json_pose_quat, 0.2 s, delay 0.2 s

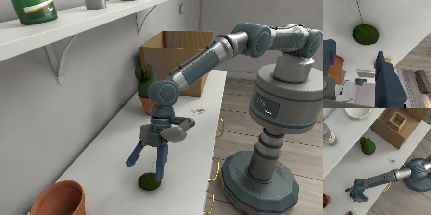R 874 198 74, 32 39 -86, -64 76 11, 90. Camera 994 545 563, -33 -76 -56, -90 43 -6
{"arm": {"position": [0.874, 0.198, 0.074], "rotation": [0.222, -0.315, 0.913, 0.137], "gripper": 0.090}}

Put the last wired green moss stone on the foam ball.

{"arm": {"position": [0.873, 0.196, 0.060]}}
